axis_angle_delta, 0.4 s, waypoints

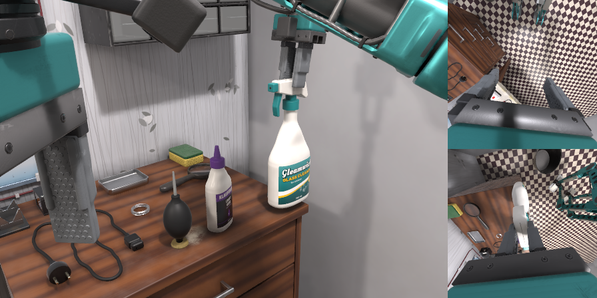R 237 -607 281, 11 13 -98, -71 70 1, 24. L 410 -4 292, 0 0 -100, 0 100 0, 94. Camera 282 149 426, 12 -93 -36, -99 -11 -4

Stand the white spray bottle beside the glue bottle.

right position: 6.4 1.4 1.4; rotation: -0.55 -0.77 0.32 0.4; gripper: 0.8
left position: 0.0 0.1 0.0; rotation: -0.97 -0.21 -0.09 0.1
